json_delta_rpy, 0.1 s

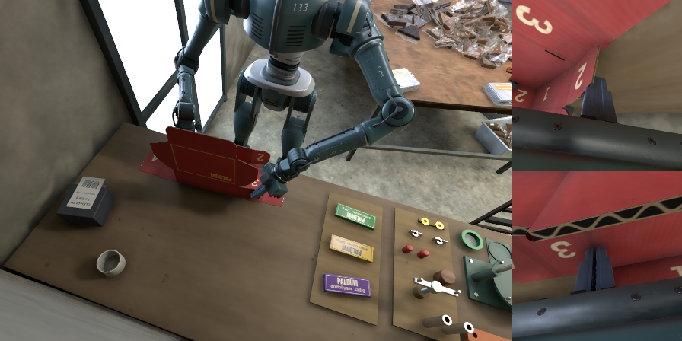R 469 -209 18, 47 7 -88, -13 99 0, 2. L 508 98 55, 39 -49 -78, 79 61 1, 0. Base. Camera 951 214 878, -54 -15 -83, -36 93 6

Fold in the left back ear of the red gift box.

{"right": {"grip": 0.00}, "left": {"position": {"x": -13.7, "y": -4.4, "z": -0.9}, "rotation": {"roll": 1.5, "pitch": 1.2, "yaw": 3.9}}}
